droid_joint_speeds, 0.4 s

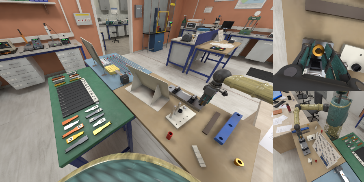R joints 98 55 80 99 94 86 -5, 767 -321 78, -1 0 -100, -76 65 1, 31. Torso joints 606. Base. Camera 131 27 613, 72 24 -66, 32 -95 0

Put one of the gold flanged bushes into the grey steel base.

[-0.01, -0.04, -0.01, -0.03, 0.00, -0.01, 0.01, 1.00, 0.000, 0.000, 0.000, 0.000]
